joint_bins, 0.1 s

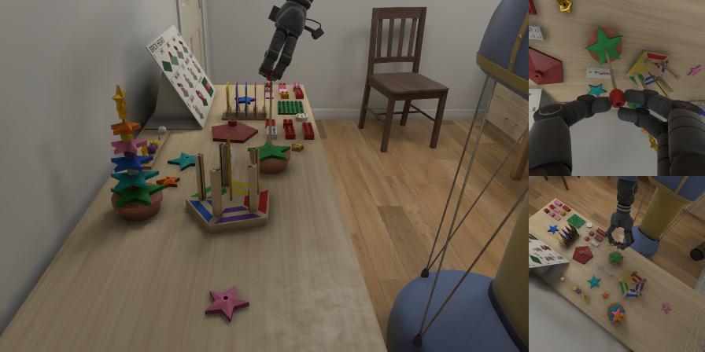R joints 106 31 -110 123 -58 -18 80, 715 5 987, 38 26 -89, -19 96 20, 12, tips 0 -19 158, 15 19 160, -15 12 159. Torso joints 703. Camera 651 960 1245, 6 -87 -49, -100 -7 0

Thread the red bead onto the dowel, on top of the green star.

125 128 127 127 129 125 127 0 128 128 128 128 128 128 128 128 128 128
